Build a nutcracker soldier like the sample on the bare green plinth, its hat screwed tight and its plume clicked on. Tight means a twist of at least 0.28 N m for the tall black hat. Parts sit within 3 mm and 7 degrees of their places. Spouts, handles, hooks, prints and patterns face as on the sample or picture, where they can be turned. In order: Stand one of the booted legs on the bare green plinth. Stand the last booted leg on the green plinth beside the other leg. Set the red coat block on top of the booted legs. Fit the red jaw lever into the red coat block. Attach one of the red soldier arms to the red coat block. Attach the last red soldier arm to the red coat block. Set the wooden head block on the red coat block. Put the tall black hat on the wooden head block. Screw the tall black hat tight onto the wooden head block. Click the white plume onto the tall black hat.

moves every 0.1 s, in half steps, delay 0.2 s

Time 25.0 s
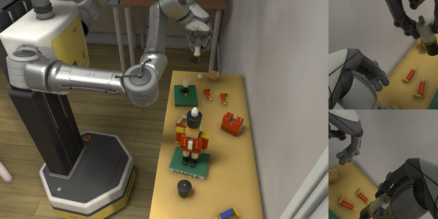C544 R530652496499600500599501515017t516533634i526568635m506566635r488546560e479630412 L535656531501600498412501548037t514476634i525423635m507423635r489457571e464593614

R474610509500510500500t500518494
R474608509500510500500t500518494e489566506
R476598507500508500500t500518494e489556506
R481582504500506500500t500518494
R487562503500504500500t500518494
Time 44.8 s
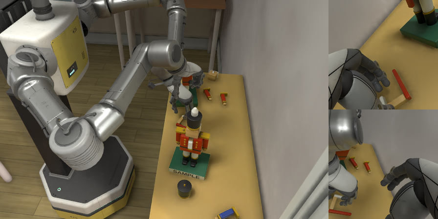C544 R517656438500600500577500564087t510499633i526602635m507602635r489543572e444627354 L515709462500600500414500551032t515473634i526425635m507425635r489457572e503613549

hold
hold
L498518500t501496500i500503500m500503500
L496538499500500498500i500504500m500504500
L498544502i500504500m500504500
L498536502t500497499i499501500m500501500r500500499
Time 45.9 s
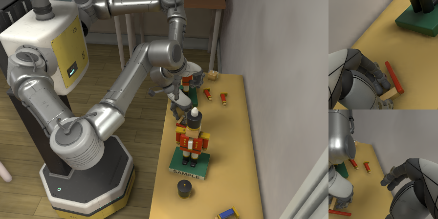C544 R517656438500600500577500564087t510499633i526602635m507602635r489543572e444627354 L515719462500600500414500551017t516464633i525431635m507431634r489457570e504621547

Lt501496500i500506500m500506500
Lt501496500i500506500m500505500
Lt500501500i500506500m500501500
Lt500495498i500503498m500502498r500500499
Lt501487496i499504498m500505497r500500497
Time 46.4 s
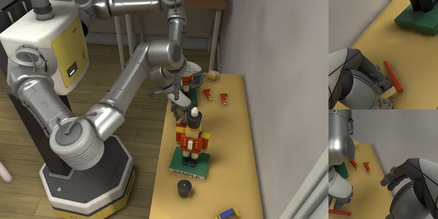C544 R517656438500600500577500564087t510499633i526602635m507602635r489543572e444627354 L515720462500600500414500551010t516464635i526436636m507437636r489457571e504621547

L498494502t502480493i498506497m500508496
L498488502t502482494r500500497
L500476502t501484495i499508497r500500497
L498470502t501484495r500500497
L498478502t501484495r500500497
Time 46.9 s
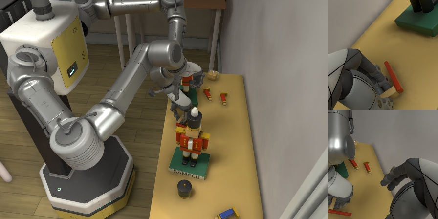C544 R517656438500600500577500564087t510499633i526602635m507602635r489543572e444627354 L515719462500600500414500551008t517462634i525437635m507438635r489456568e504620547

Lt501484494r500499497
L500498502t501484494r500499497
Lt501484494r500499497
L500496502498498500500t501484495
L504486503495494503500t501484495r500499498
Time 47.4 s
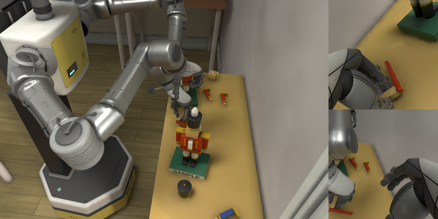C544 R517656438500600500577500564087t510499633i526602635m507602635r489543572e444627354 L515715462500600500414500551008t517462634i526438635m508437635r489456563e504618548

L507474504490488508500t502484495
L515468505485480513500t502484494r500498499
L521470506480474516500t502484494
L524474505480472518500t502484494
L524474505480472518500t502484495m499508497
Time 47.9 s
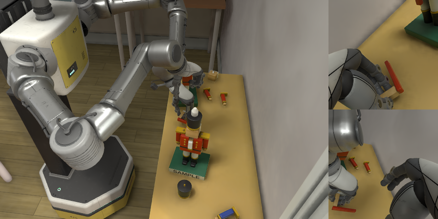C544 R517656438500600500577500564087t510499633i526602635m507602635r489543572e444627354 L516711462495600494410499543008t517462634i526438635m508437635r489454560e504617552

L522476504481472521500t502484495
L524476505483472523500t502484494
L524478505483474523500t502484494
R499498504500502500500t500503500i500498500m500498500 L524478505483474523500t502484494
R502496513500510500500t500505500r500500499 L521478506485474525500t502484495i498508497
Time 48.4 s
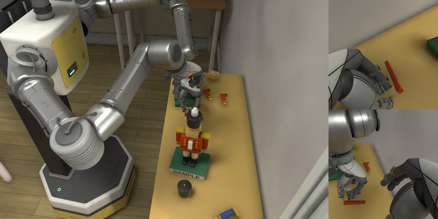C544 R517656438500600500577500564087t510499633i526602635m507602635r489543572e444627354 L522704462481595474403486520008t517462634i526438635m507437635r489453560e503618560

R507496524500518500500t500510501i499496500m500495500r500501498 L519476508485474525500
R511496535502528500500t500500501i500499500m500499500r500501500 L518478510486476528500
R514496544502534502500t500498500r500500501 L516480511486476528500
R513496546502536502500 L516480513488478528500
R513498546502538502500 L513482515488478530500
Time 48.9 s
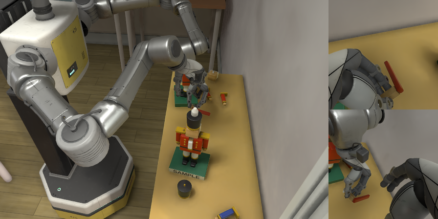C544 R519655442500600501584500554077t511506634i525599635m507599635r489544570e448627357 L528698463468584456406465500008t517462634i526437635m507438635r489453560e502621567

R516500544502538502500t500499500 L511482515488480530500
R516502544501538504500 L509484516489480533500
R514504544501538504500 L509482518489480533500
R514506544501538504500 L507484518491482533500
R514508544502538502500 L504484519491484533500e498520508
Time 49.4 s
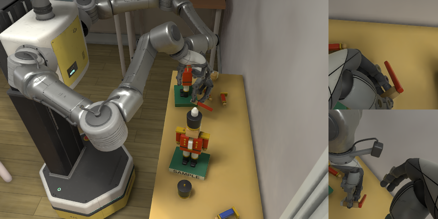C544 R523656454497600503598502522082t511502634i526600635m507600635r489543572e459626369 L531693465457568440421440488008t517462634i526437635m507437635r489453560e500626572

R514512542502538502500 L504484519491484535500
R512516541499538504500 L504484521491486535500
R512518539499538506500e534498564 L501486523492488537500
R512520539499536504500e530500563 L501486523492488537500
R513522537499536504500e526500564 L500486522492490537500
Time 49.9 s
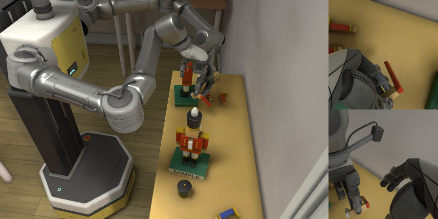C544 R527659465494600506599506487082t511502634i526600635m507600635r489543572e469626385 L533688470449548428446418483008t517462634i526437635m507437635r489453560e499631576

R511524537499536504500e524494564 L497486524494492538500
R511522535501536504500e519478557 L497486524494492538500
R508522530499530504500e514474550 L497486524495494536500
R505520524499524504500e510472543 L495490524495496534500
R503518515500516502500e506484530 L496490520496496530500
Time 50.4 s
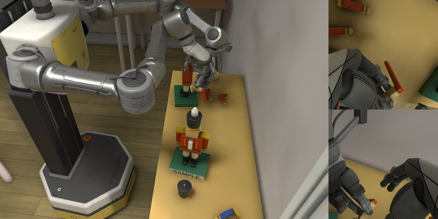C544 R531665475492599508588511455082t511502634i526600635m507600635r489543572e476624401 L533684476444525421479403485008t517462634i526437635m507437635r489453560e498637578

R500516508500508500500 L495492515497498526500
R498510502 L496492511496500520500
L494496507498500512500
L496496501499500506500
hold
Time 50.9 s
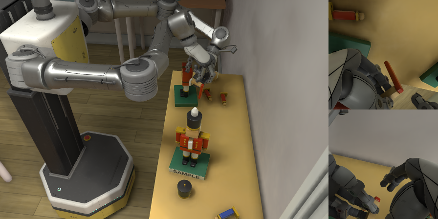C544 R532670480491599509582512444082t511502634i526600635m507600635r489543572e478620408 L533681482442507419505401488008t517462634i526437635m507437635r489453560e497642578

hold
L498498500
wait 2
R496498497 L496498497
R495498495
hold
L496496497
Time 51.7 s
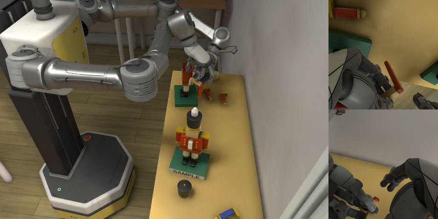C544 R532670480491599509582512444082t511502634i526600635m507600635r489543572e478621408 L533681482442505419508401489008t517462634i526437635m507437635r489453560e497642578

hold
hold
R496516501502498502500t500503500i500497500m500496501
R493534503t500501500i500499500m500499500
R493540503502498502500t500506500i500497500m500496500r500500499
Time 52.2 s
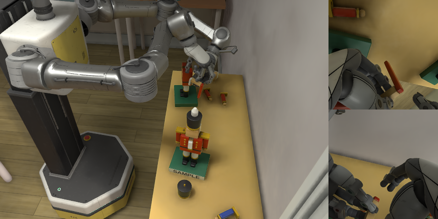C544 R532670479491599509582512444082t511502634i526600635m507600635r489543572e478621407 L532681482442505419508401489008t517462634i526437635m507437635r489453560e497642578

R493534503t500502500r500500499
R494528501t501504500i500495500m500495500r499500500
R494518501t501504500i500495500m500495500r500500501
R496508499i500495500m500495500
Rt501504500i500495500m500495500
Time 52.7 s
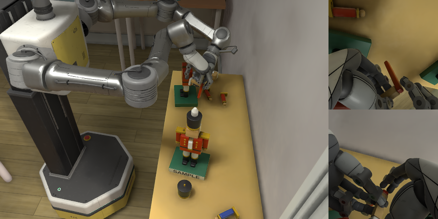C544 R531679480489599510582514445073t511506634i526595635m507595635r489543571e478626407 L532681482442505419508401488008t517462634i526437635m507437635r489453560e497642578

Rt501504500i500495500m500501500
Rt501504500i499500500m500501500
Rt500503500i500499500m500498500r500500499
Rt500508500i499495500m500494500r500500497
Rt500513499i500491500m500492499
Rt500514499r500500497
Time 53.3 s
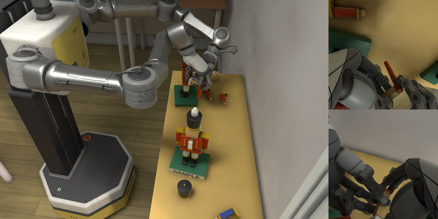C544 R531681480489599510582514445064t512511634i526591635m507591635r489544571e478627407 L532681482442505419508401488008t517462634i526437635m507438635r489453560e497642578

Rt500515499i499491500m500492499r500500497
Rt500515499r500500497
Rt500515499i499492499r500500497 Lt501488496i499506498m499507497
Rt500515499r500501497 L498498500t500496499i500502499m500502499
Rt500515498r500501497 Lt500501500i500499500m500499500
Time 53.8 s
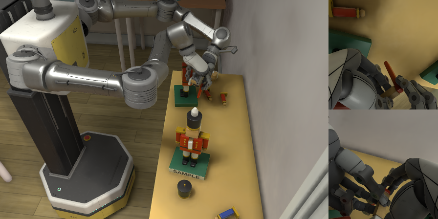C544 R531681480489599510582514445061t512512634i526589636m507590635r489544566e478627407 L532681482442505419508401488008t517462634i526437635m507438635r489453560e497642578

Rt500515498r500501497
Rt500515499r500501497 L498498500i500499500m500499500
Rt500515499 Lt500501500i500499500m500499500
Rt500515499r500501499 L501498504t500503500i500497500m500497500
Rt500515499r500501499 L514496523t499507500i500494500m500493500r500501503
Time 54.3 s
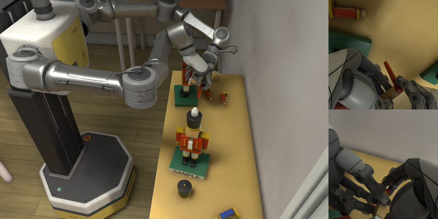C544 R531681480489599510582514445061t512512634i526589635m507590635r489545561e478627407 L533681482442505419508401489012t516464634i526435635m507436636r489453560e497642578

R498494502500498500500t500515499 L530492545t499505500r500503506
R496472507500492498500t500515499 L546484566r500503507
R495446515499486496500t500515499 L553476580m500499500r500502507
R493420523497478493500t500515499 L543472590
R492406531498472491500t500515499e500444512 L521474596r500500503
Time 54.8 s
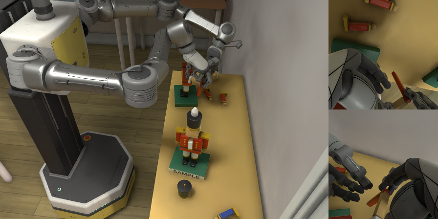C544 R531677481490599509584514448061t512512634i526589635m507589635r489546560e478626408 L541679493442505419508401488024t515470634i526429635m507429636r489456567e497641578

R490402539498468491500t500515499e497438514 L490486598
R489410543498466491500t500515499 L463496592
R490432547498464491500t500515499 L451502578e463492570
R490464547498464491500t500515499 L454504558e466490556
R491516545497468493500t500515499 L464506538
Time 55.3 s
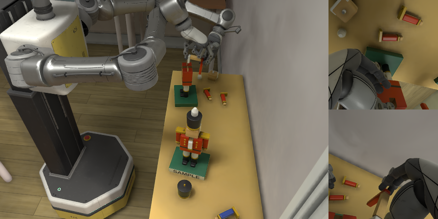C544 R530654491495600504596506473061t512512634i526589635m507589635r489546560e477612410 L541676518442505418508401489025t515470634i526429635m507429636r489456571e492638589

R489556545497472493500t500515499 L475504521
R485568536497478495500t500515499 L488500510
R479558524499486496500t500515498
R477538512500492498500t500515498
R479522504t500515499
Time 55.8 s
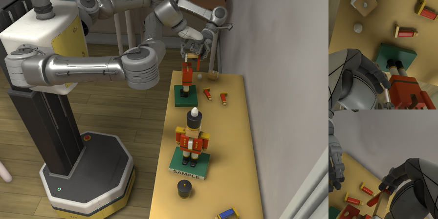C544 R528661502500600500600500497061t512512634i526589635m507589635r489546560e479615415 L535677526442505419508401489025t515470634i526429635m507429636r489456571e486636600

R486508499t500515499
Rt500515499
Rt500515499
Rt500515499
R496500497t500515499
R492506498498500500500t500515499
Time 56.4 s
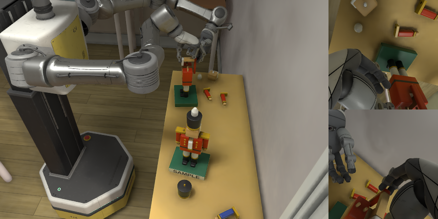C544 R524667504501600500600499501061t512512634i526589635m507589635r489546560e479619415 L534677526442505419508401489025t515470634i526429635m507429636r489456571e486636600

R488516500496498499500t500515499
R488526500t500515499
R494532499t500515499
R498530498t500515499
R498524498t500515499e499510504
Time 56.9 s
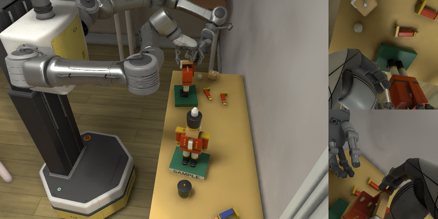C544 R523671504501600499600499501061t512512634i526589635m507589635r489546560e479621415 L534677526442505419508401489025t515470634i526429635m507429636r489456571e486636600

R496518499t500515498e501506504 Le503502495
R496512499t500515498e502512502
R498502500500500498500t500515499e502506502 Le504498493
R496504497t500515499
Rt500515499
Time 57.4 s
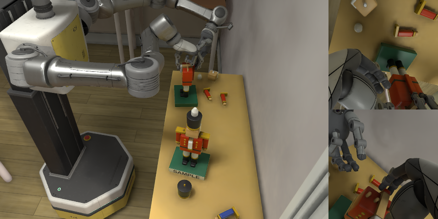C544 R522677504501600498600499501061t512512634i526589635m507589635r489546560e479624416 L535676526442505419508401489025t515470634i526429635m507429636r489456571e486635600

Rt500515499
R496498497t500515499
R496506497t500515499
R498512498t500515499
R498516500t500515499
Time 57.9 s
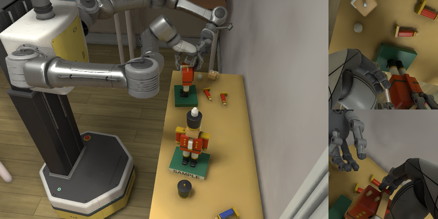C544 R523678504501600498600499501061t512512634i526589635m507589635r489546560e479625415 L534677526442505419508401489025t515470634i526429635m507429636r489456571e486636600

R498516500t500515499
Rt500515499
R496502497t500515498
Rt500515499
Rt499515499
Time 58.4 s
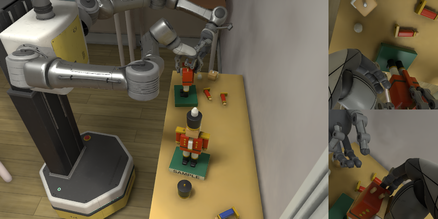C544 R523681504501600499600499501061t512512634i526589635m507589635r489546560e479627416 L534677526442505419508401489025t515470634i526429635m507429636r489456571e486636600

Rt500511499i499494500m500494499
R498498498t500504500i500498500m500498500
R498496498t500499500i500501500m500501500
hold
Ri500501500m500501500
R496498499t500499500i500501500m500501500
R496494499t500497500i500503500m500503500
R500472498t499494500i500506500m500506500r500499503
R507446495502500500500t499496500r500499506
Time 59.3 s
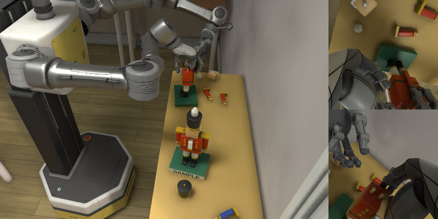C544 R523681504501600498600499501066t512510634i526591635m507592636r489546560e479627415 L535677526442505419508401489025t515470634i526429635m507429636r489456571e486636600

R533432486506500499500i499503500r500499507
R560432477510500500500t500501500i499497500m500498500r500498508e496472481
R582448470514500501500t501505500i500493500m500493500e496484481
R591472465518500500500t501508500i500491500m500490500e496504479
R589510465520500500500t502510500i500490500m500489500r500500501
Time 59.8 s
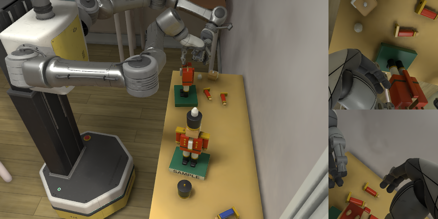C544 R532667501501600503600499501073t511506634i525594635m507596636r489544569e479621413 L534677526442505419508401489025t515470634i526429635m507429636r489456571e486636600

R580546467520500500500t502510500i500490500m500490500
R569574473518500500500t502510500m500494500
R558588477517500497500t501509500i500495500m500494500
R549596479517500497500t500503500i500496500e494576499
R545598481516500499500t500503500m500497500e493572505
